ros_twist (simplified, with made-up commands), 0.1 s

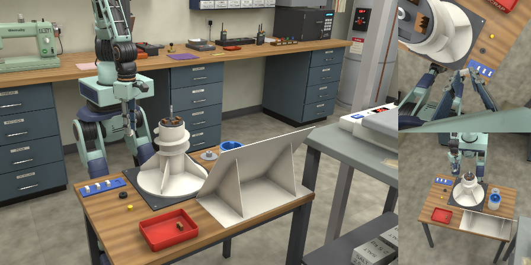R 334 -94 231, 1 -1 -100, 54 -84 1, 27. Base. Camera 1421 -655 737, -71 58 -40, 63 77 1

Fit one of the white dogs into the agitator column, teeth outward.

twist: {linear: {x: 0.042, y: 0.108, z: 0.114}, angular: {x: 0.01, y: 0.01, z: -0.75}}
gripper: {position: 0.015}
cmd_vel: {linear: {x: 0.000, y: 0.000}, angular: {z: 0.00}}
